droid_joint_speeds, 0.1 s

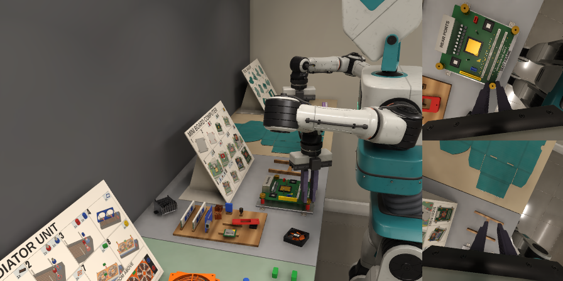R joints 98 71 -88 122 -83 97 128, 370 -310 168, 0 0 -100, -97 -23 0, 26. L joints 102 24 -115 131 85 -68 -135, 279 81 51, 0 0 -100, -87 -50 0, 18. Torso joints 400. Base. Camera 193 1304 722, 31 -88 -36, -95 -32 -3

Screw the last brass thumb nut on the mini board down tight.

[0.00, 0.01, 0.00, 0.00, 0.00, 0.00, 0.00, 0.80, 0.03, -0.06, -0.02, 0.00, 0.00, -0.02, -1.71, 0.78, 0.000, 0.000, 0.000, 0.00]
